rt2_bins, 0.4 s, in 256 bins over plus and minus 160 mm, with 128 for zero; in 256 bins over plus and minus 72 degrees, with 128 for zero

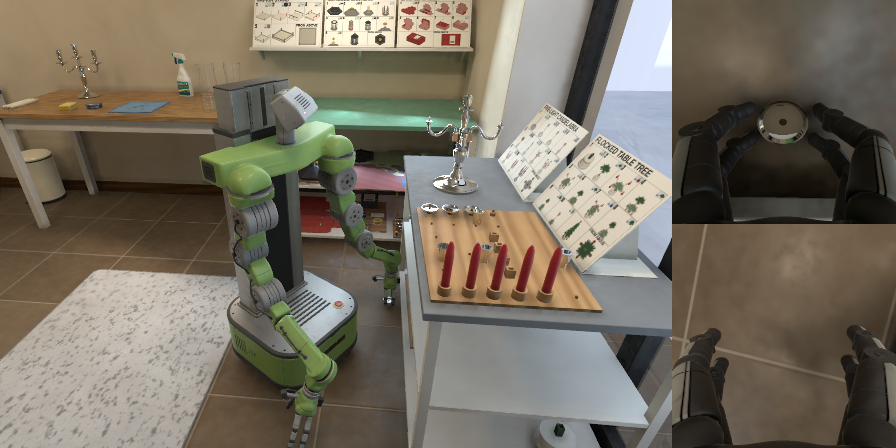R 340 -329 148, -20 -34 -92, -75 66 -8, 126, tips 18 -74 147, 18 74 147, -18 74 147, -18 -74 147. L 132 542 14, 0 0 -100, -56 83 0, 56, tips 19 36 147, 18 -36 146, -18 -36 146, -18 35 146. Base. Camera 993 -865 1379, -57 66 -49, 76 65 -1

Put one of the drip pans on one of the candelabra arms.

0 128 128 128 128 128 128 0 128 128 128 128 128 128 128 128 128 128 128 128 128 128 128 128 128 128 193 128 123 128 128 136 128 128 133 128 128 120 128 128 128 128
